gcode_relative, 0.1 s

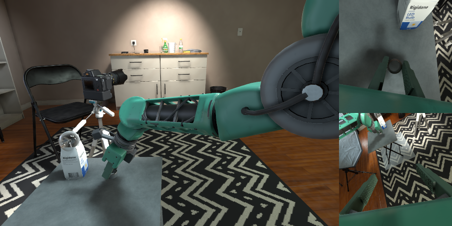R 386 -80 741, 15 74 -65, 94 -31 -14, 104. L 435 546 506, 26 42 -87, 86 -52 0, 34. Base. Camera -82 485 878, 91 -25 -33, -27 -96 -1

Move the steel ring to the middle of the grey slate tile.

T2 G91 G1 X-3.4 Y9.8 Z-7.6 A0.0 B0.0 C0.7 S25.7
